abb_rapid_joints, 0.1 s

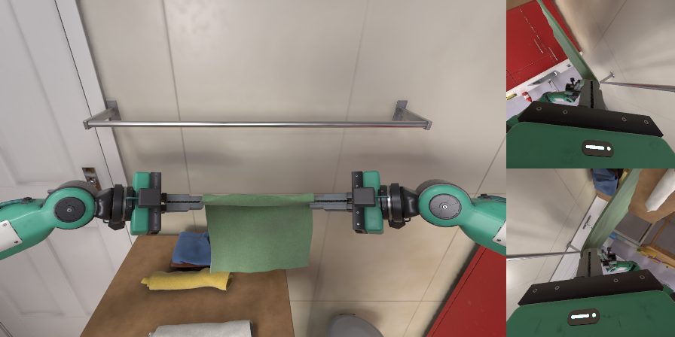R joints 74 64 -68 121 109 -29 116, 566 -131 1157, 39 87 -30, -76 12 -64, 2. L joints 75 63 -69 121 106 -27 119, 564 118 1157, 39 -88 -28, 76 13 64, 3. Torso joints 644. Base. Head 0 28. Camera 146 1 1463, 88 0 -47, 0 -100 0
T_ROB_R: MoveAbsJ [73.6,64.0,-67.9,120.9,108.5,-28.9,116.0], vmax, fine, tool0;
T_ROB_R: g_MoveTo 2.5;
T_ROB_L: MoveAbsJ [74.5,62.6,-69.4,121.5,106.0,-27.1,118.9], vmax, fine, tool0;
T_ROB_L: g_MoveTo 2.5;
Set_torso [644.5];
Set_base [0.0,0.0,0.0];
Set_head [0.0,28.1];

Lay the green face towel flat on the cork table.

T_ROB_R: MoveAbsJ [73.4,64.3,-67.7,121.0,108.9,-28.9,115.4], vmax, fine, tool0;
T_ROB_R: g_MoveTo 0.0;
T_ROB_L: MoveAbsJ [74.8,62.4,-69.6,121.6,105.4,-27.1,119.4], vmax, fine, tool0;
T_ROB_L: g_MoveTo 0.0;
Set_base [6.9,52.5,0.0];
Set_head [-0.1,28.0];
